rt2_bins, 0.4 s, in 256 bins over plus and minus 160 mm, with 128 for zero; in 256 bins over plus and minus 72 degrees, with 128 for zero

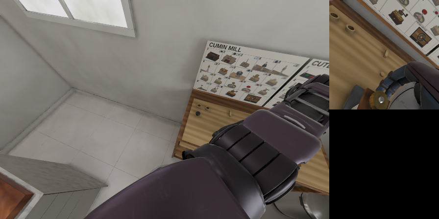R 94 -484 120, 1 0 -100, 49 -87 0, 20, tips 13 21 104, 21 55 106, 5 53 104, -9 36 47, -18 35 43. Base. Head -30 57. Camera 110 -39 765, 47 -27 -84, -50 -87 0

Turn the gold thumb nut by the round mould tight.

0 128 128 127 128 128 127 175 125 114 131 130 138 130 129 135 130 128 128 128 128 128 128 128 128 128 128 128
